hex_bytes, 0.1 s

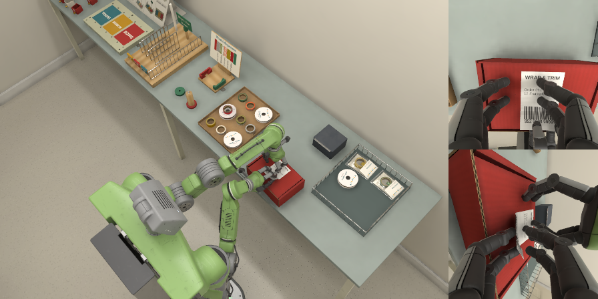R 64 1678 873, 67 52 53, 40 -85 33, 14, tips 18 -18 146, 18 12 146, -18 11 146, -18 -13 145. L 86 1689 944, 3 100 2, 61 -1 -79, 43, tips 19 29 146, 18 -30 146, -18 -31 147, -18 34 147. Base. Camera 1789, -8 85 52, 100 9 0

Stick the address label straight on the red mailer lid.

8008007F9800800800FFF8008137F98007E47F18007E77F580081B7F38027FE81A800800800AA48008008008008008008008008008007F1800800800800
